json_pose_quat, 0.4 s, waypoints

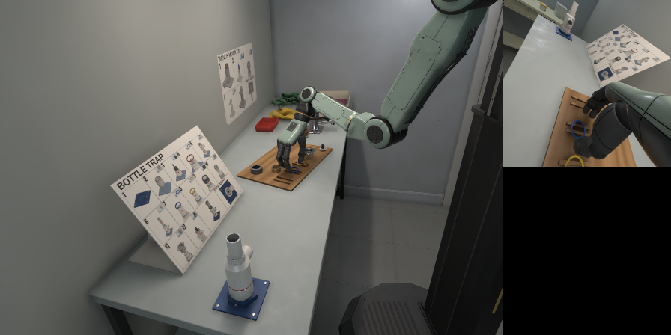R 452 -308 56, 0 0 -100, 76 65 0, 56, tips 20 19 149, 31 94 150, 8 94 150, -13 48 80. Base. Camera 487 779 617, 11 -88 -47, -99 -7 -10
{"arm": {"position": [0.452, -0.308, 0.056], "rotation": [0.000, -0.419, -0.908, 0.001], "gripper": 0.056, "thumb": [0.020, 0.019, 0.149], "index": [0.031, 0.094, 0.150], "middle": [0.008, 0.094, 0.150], "ring": [-0.013, 0.048, 0.080]}, "base": [0.000, 0.000, 0.000]}

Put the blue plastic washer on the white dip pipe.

{"arm": {"position": [0.451, -0.307, 0.029], "rotation": [0.001, -0.419, -0.908, 0.001], "ring": [-0.013, 0.048, 0.079]}}
